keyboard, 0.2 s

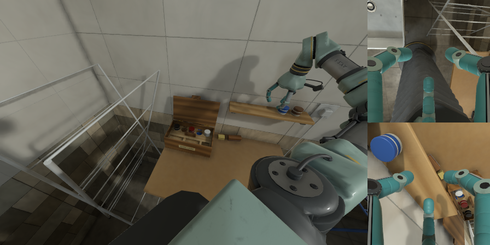R 458 329 512, 2 100 10, -96 5 -28, 50, tips 0 -33 146, 29 16 146, -28 16 147. L -426 203 -24, -16 97 20, -29 -24 93, 55, tips 0 35 147, 30 -18 147, -31 -18 147. Base. Head -38 42. Camera 719, 0 67 74, 100 0 0

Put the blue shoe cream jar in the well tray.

R> d35 f2 w10 e1
